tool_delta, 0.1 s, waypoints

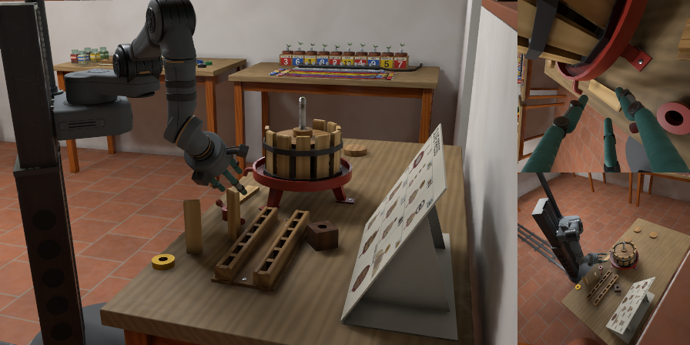R -75 494 1370, 33 67 67, 63 37 -68, 60. Base. Camera 556, -1 32 95, 100 2 0

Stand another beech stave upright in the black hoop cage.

R492502514500499500500 B500500500
